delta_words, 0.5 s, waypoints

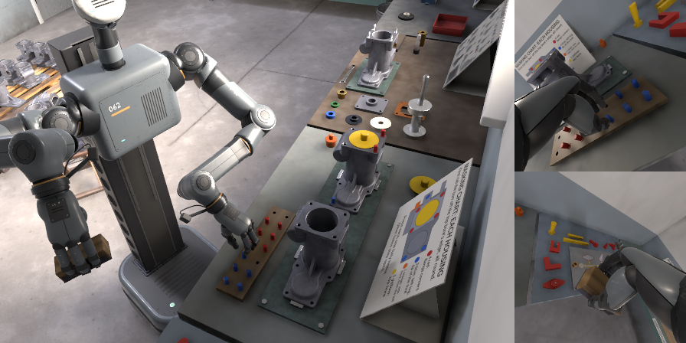R -375 661 513, -1 100 0, 41 0 -91, 42, tips 16 15 124, 26 73 125, 6 73 124, -15 73 120. L -112 974 757, 8 100 -5, -88 9 46, 20, tips 17 -29 123, 25 -65 125, 6 -65 124, -13 -40 66. Base. Camera 1040, -5 67 74, 100 7 0

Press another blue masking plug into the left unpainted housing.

R right 0 tipaway 0 close 15t504535491i498483496m500489496r501496499 L right 2 down 20 away 1 tipaway 0 close 7t500496500i500505500m500504500r500500500 B500500500
